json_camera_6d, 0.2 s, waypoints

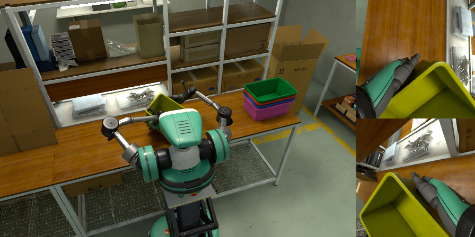R -72 -96 1985, -70 66 -28, -42 -6 91, 0, tips 65 95 80, 23 80 104, 4 90 113, -13 78 105, -32 68 91. L -158 4 1876, 13 -27 95, 64 -72 -29, 0, tips 64 -96 80, 23 -80 105, 4 -88 112, -14 -79 106, -32 -68 91. Base. Camera 1401, -3 -76 -65
{"right": {"position": [-0.072, -0.096, 1.985], "rotation": [-0.576, -0.753, -0.318, -0.418, -0.062, 0.906], "gripper": 0.000, "thumb": [0.065, 0.095, 0.080], "index": [0.023, 0.080, 0.104], "middle": [0.004, 0.090, 0.113], "ring": [-0.013, 0.078, 0.105], "little": [-0.032, 0.068, 0.091]}, "left": {"position": [-0.158, 0.004, 1.876], "rotation": [-0.761, -0.644, -0.081, 0.636, -0.716, -0.286], "gripper": 0.000, "thumb": [0.064, -0.096, 0.080], "index": [0.023, -0.080, 0.105], "middle": [0.004, -0.088, 0.112], "ring": [-0.014, -0.079, 0.106], "little": [-0.032, -0.068, 0.091]}, "base": [0.000, 0.000, 0.000]}

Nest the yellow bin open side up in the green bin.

{"right": {"position": [-0.084, -0.048, 2.013], "rotation": [-0.565, -0.740, -0.365, -0.473, -0.072, 0.878], "gripper": 0.000, "thumb": [0.065, 0.095, 0.080], "index": [0.023, 0.079, 0.104], "middle": [0.004, 0.083, 0.115], "ring": [-0.013, 0.078, 0.105], "little": [-0.032, 0.068, 0.090]}, "left": {"position": [-0.152, 0.041, 1.908], "rotation": [-0.757, -0.629, -0.174, 0.652, -0.711, -0.264], "gripper": 0.000, "thumb": [0.064, -0.096, 0.080], "index": [0.023, -0.080, 0.104], "middle": [0.004, -0.080, 0.113], "ring": [-0.013, -0.078, 0.107], "little": [-0.031, -0.068, 0.090]}, "base": [0.000, 0.000, 0.000]}
